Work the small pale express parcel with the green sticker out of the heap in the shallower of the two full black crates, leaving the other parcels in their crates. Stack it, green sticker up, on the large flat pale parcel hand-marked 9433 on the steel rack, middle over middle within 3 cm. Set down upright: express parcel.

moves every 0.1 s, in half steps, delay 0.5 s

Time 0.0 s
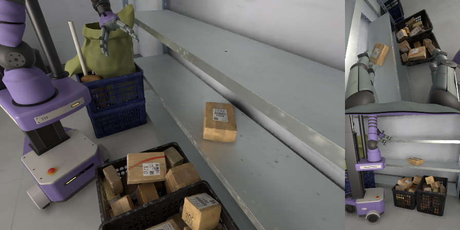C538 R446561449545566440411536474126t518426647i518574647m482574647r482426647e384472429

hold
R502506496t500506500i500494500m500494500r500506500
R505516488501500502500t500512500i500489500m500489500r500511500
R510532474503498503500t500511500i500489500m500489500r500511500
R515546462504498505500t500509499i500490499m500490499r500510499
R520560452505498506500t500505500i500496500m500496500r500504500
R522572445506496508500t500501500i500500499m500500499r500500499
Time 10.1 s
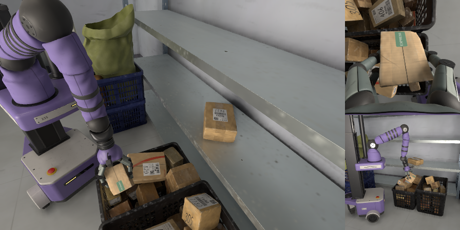C538 R452663356521594474409509460075t518453647i518544647m482543647r482452647e433522361

R561450561494468487500
R561450564493466485500
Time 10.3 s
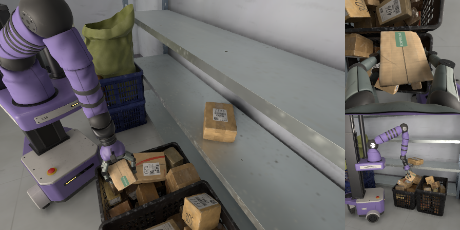C538 R456660360525594476412511453075t518453647i518544647m482543647r482452647e433520363

R561452564491466486500
R562454563490468485500
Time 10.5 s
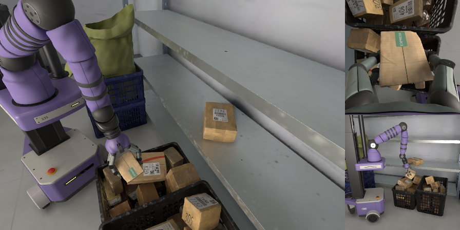C538 R462655366532592478419514443075t518453647i518544647m482543647r482452647e434516367

R566454562490470485500
R567456559489470483500
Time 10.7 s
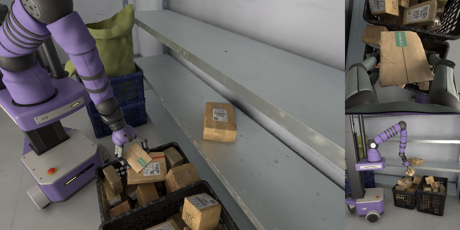C538 R469649373539590480428516433075t518453647i518544647m482543647r482452647e433513369

R570458559489470483500
R571462558486470483500
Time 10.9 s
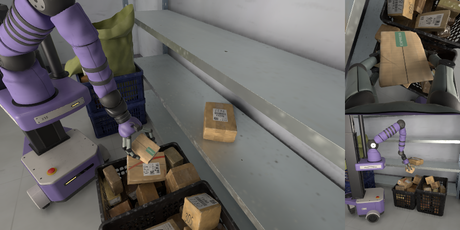C538 R476644380546587483438517423075t518453647i518544647m482543647r482452647e433510373

R574464558486470483500
R577466556485472481500
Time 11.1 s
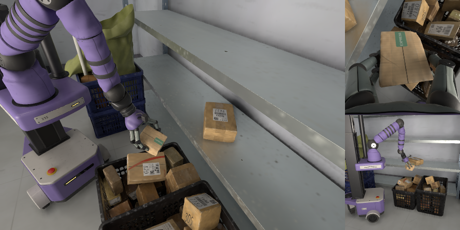C538 R484639388553584485449517416075t518453647i518544647m482543647r482452647e433507378

R577468553483474483500
R580472553483474483500
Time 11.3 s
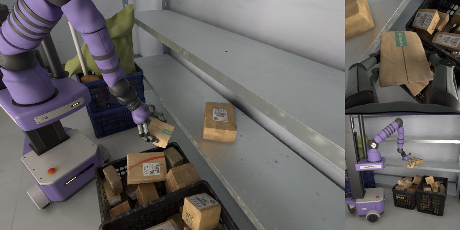C538 R491634394559580488460516410075t518453647i518544647m482543647r482452647e434506383

R583476551482474481500
R585482547482474481500
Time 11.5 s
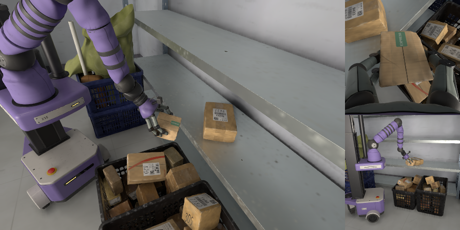C538 R500630401565575491472513405075t518453647i518544647m482543647r482452647e435505388

R587484545483476480500e526542510
R589488546487484485500e526546510
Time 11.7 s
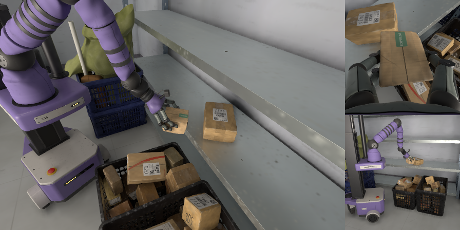C538 R509626407571570494483509402075t518453647i518544647m482543647r482452647e436505392

R594494539492490491500e528546524
R598498534496494495500e526548535
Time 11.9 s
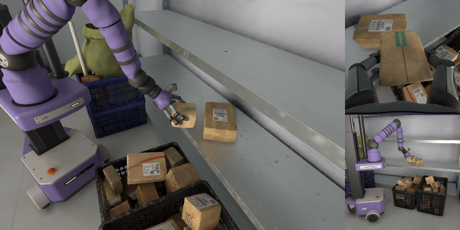C538 R518623413576565497493503400075t518453647i518544647m482543647r482452647e438507396

R595502528e526552541
R582508524500502500500e522552539
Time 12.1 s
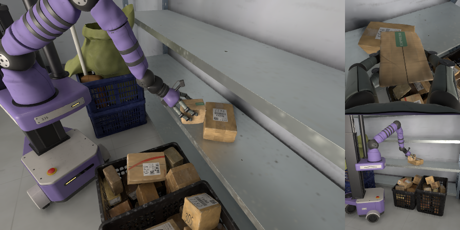C538 R528621418580559500503496400075t518453647i518544647m482543647r482452647e441510400

R562510516501502502500
R539516509501500504500
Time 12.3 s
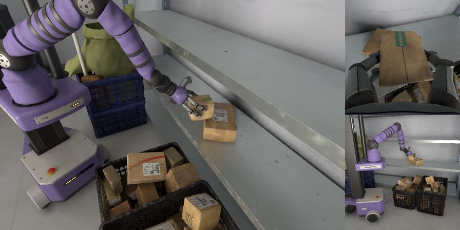C538 R538620424583555502508491401075t518453647i518544647m482543647r482452647e444515401

R521520506499500508500
R509522505499500508500
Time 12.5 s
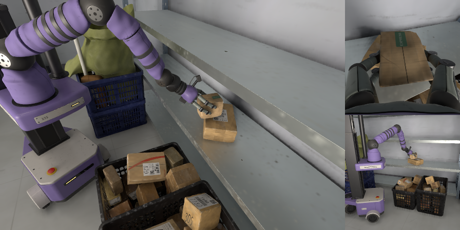C538 R550620427584554503510490401075t518453647i518544647m482543647r482452647e447521405

R504516505501500507500
R500510500
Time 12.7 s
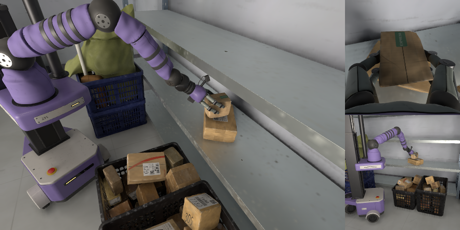C538 R558622430584555502509489401075t518453647i518544647m482543647r482452647e449526410

R498508501500500503500
hold
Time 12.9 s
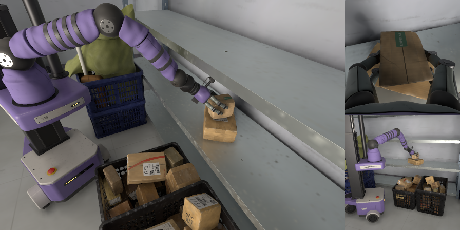C538 R562624430582557502510490401075t518453647i518543647m482543647r482452647e451531413

hold
hold
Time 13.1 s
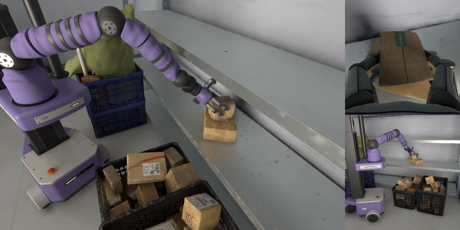C538 R563626431581559502510490401075t518453647i518543647m482543647r482452647e452533416

Rt500505500i500492500m500492500r500510500
R499504498t500502500i500497500m500497500r500503500
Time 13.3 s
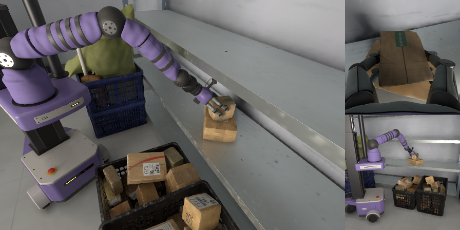C538 R563626431580560502510490401075t518453647i518543646m482543647r482452647e452534417

R499502498t500499500i500501500m500501500r500499500
Rt500499500i500501500m500501500r500499500
R497502500t500498500i500502500m500502500r500498500
R497500500t500498500i500502500m500502500r500498500
Rt500494500i500507500m500507500r500494500
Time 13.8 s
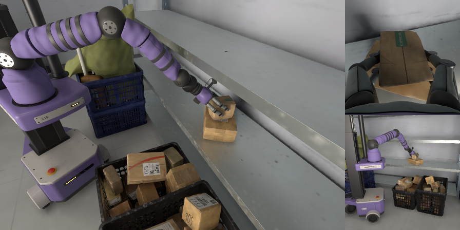C538 R563626431580560502510490401075t519453647i518544647m482543647r482452647e451534417

R496498498t500490500i500513500m500513500r500490500
R485498494t500487500i500517500m500517500r500485500
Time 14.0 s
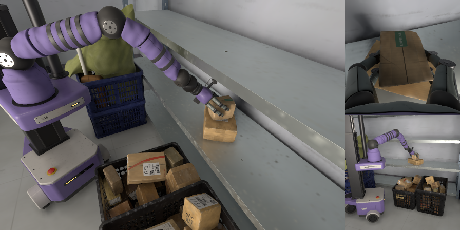C538 R563626431580560502510490401077t519452647i518545646m482544647r482451647e451533417

R469496494t500483500i500518500m500518500r500483500
R448496491t500488501i500516500m500517500r500486500
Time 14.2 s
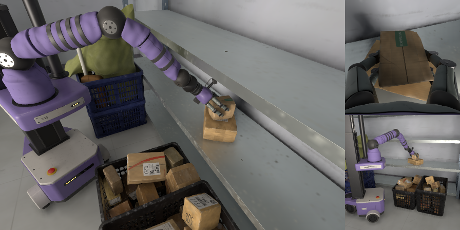C538 R563626431580560502511490401079t519451647i518546647m482545647r482450647e451533417

R427496487t500494500
R408492480t500495499
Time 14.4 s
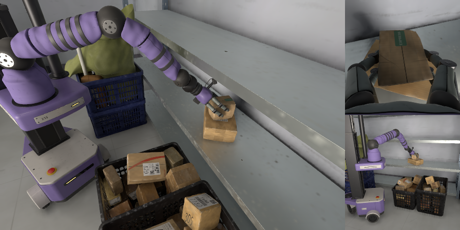C538 R563626431580561502510490401083t519448647i518548647m482547647r482448647e451533417

R400492479t500497499
R407492478t500498499
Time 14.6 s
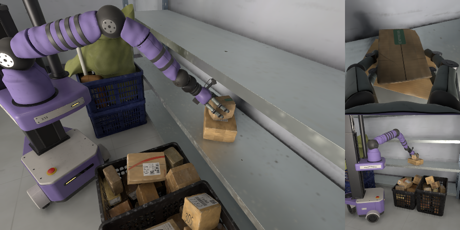C538 R561626430579561502510490401102t519440647i518558647m482557647r482440647e451532416

R422494481t500501500
R443496485
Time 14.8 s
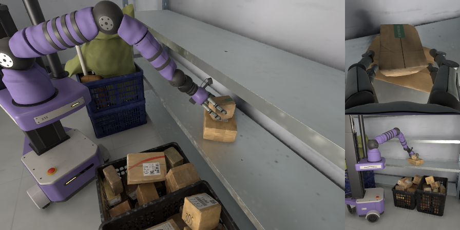C538 R556626429580561502510490401124t519429647i518570647m482570647r482428647e450528412

R464500488
R483500496
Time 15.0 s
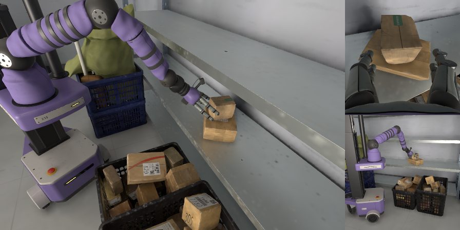C538 R546625427580560502510490401126t519428647i518574647m482575647r482426647e448522407

R494500499
hold
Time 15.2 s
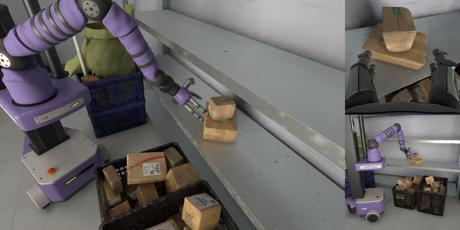C538 R535624425580560502510490401126t519425647i518574647m482575647r482426647e445516403

hold
hold
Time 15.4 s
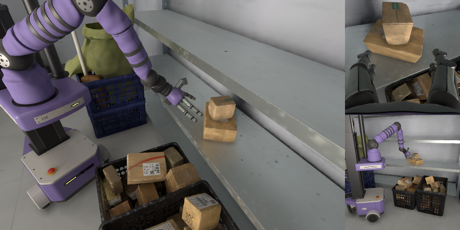C538 R528623423580560502510490401126t519426647i518574647m482575647r482426647e443513401

hold
R500498497
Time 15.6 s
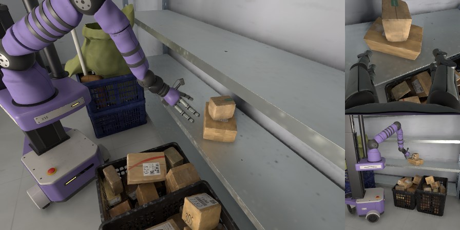C538 R526624423580560502510490401126t519426647i518574647m482575647r482426647e443513400

R501498492
R501498492
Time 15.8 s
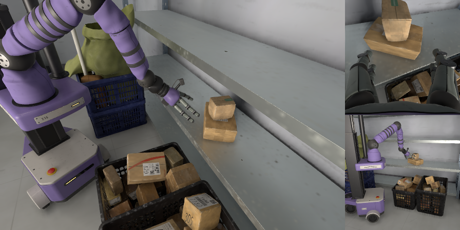C538 R526624422580561502510490401126t519426647i518574647m482575647r482426647e443513400

R502500496
hold
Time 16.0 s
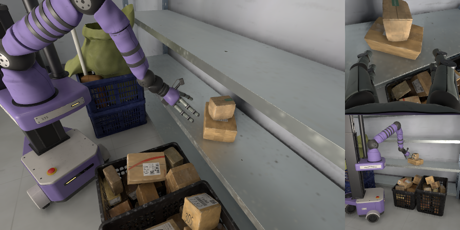C538 R526624423580561502511490401126t519426647i518574647m482575647r482426647e442513401

hold
hold
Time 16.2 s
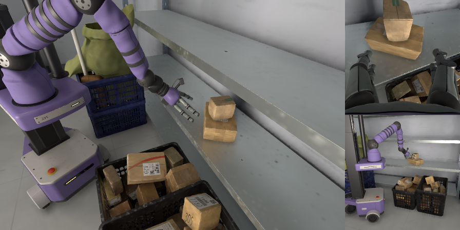C538 R526624423580561502511490401126t519426647i518574647m482575647r482426647e442512401

hold
hold
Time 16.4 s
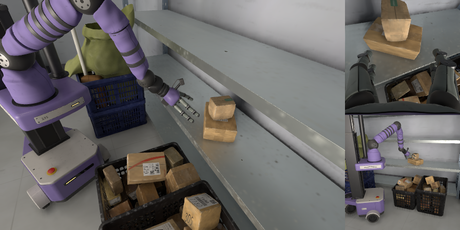C538 R526624422580561502510490401126t519426647i518574647m482575647r482426647e442512400

hold
hold
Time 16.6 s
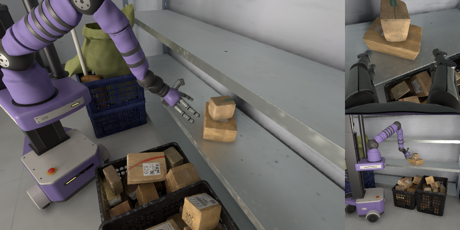C538 R526624422580561502510490401126t519426647i518574647m482575647r482426647e442513400

hold
hold
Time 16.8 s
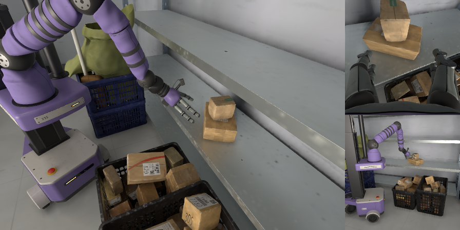C538 R526624422580561502510490401126t519426647i518574647m482575647r482426647e442513400

hold
hold
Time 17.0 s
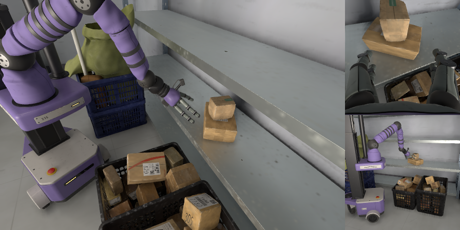C538 R526624421580561502510490401126t519426647i518574647m482575647r482426647e442513399

hold
hold
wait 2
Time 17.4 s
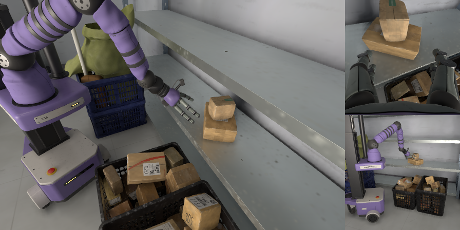C538 R526624421580561502510490401126t519426647i518574647m482575647r482426647e442513399

R498498504
R496498508
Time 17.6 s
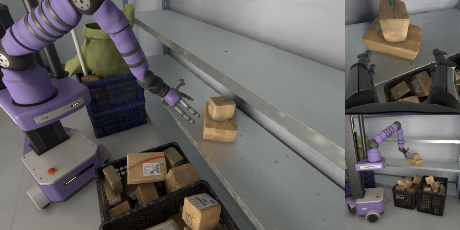C538 R526624421580561502510490401126t519426647i518574647m482575647r482426647e442513399

R498498504
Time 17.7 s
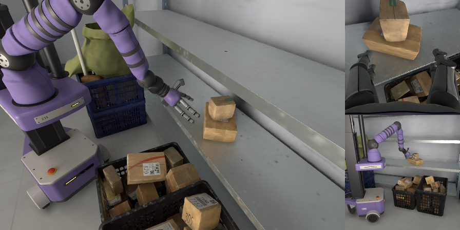C538 R526624421580561502510490401126t519426647i518574647m482575647r482426647e442513399

R502500496
R502500493
hold
hold
hold
R498498501
R498498501
R498498501
R500500503
hold
hold
R500500503
hold
hold
hold
hold
R500498497
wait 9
R498500501
R500500497
hold
hold
R502500499
hold
hold
R497498503
hold
R500498503
hold
hold
hold
R500500500
R500500503
hold
hold
hold
hold
hold
hold
hold
R498498501
R497498500
R500500497
R501500494
hold
R500498497
hold
hold
hold
hold
R498500504
hold
hold
hold
hold
R500498503
hold
hold
hold
R500500497
hold
hold
hold
R498498504
R498498501
R500500497
R501500494
R502500496
hold
hold
hold
hold
hold
R498498504
hold
hold
R500500503
hold
hold
hold
hold
hold
R500500497
hold
hold
hold
hold
R498498501
hold
R500498500
R502500496
hold
R500500497
hold
hold
hold
hold
hold
R498498504
hold
hold
hold
R500500503
hold
hold
hold
hold
R500498497
hold
hold
R497500503
hold
R502500499
R503498495
R501498494
hold
hold
hold
hold
hold
R499500506
done
